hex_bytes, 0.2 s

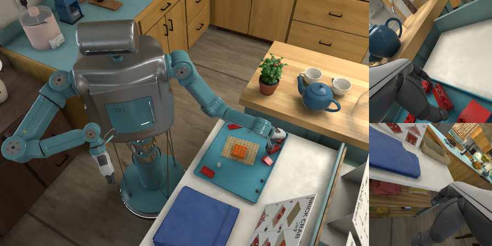R -367 1147 639, 0 100 0, 35 0 -94, 54, tips 15 0 124, 16 95 125, 6 43 74. L 364 1256 848, 0 100 0, -88 0 -47, 48, tips 15 -4 124, 15 -89 126, 6 -44 74. Base. Camera 2130, -4 78 62, 100 6 0

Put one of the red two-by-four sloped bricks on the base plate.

8008008008008008006D68008008008008008008008008007EF7EC8B182580C7E0819800800800800800800800800800800800800
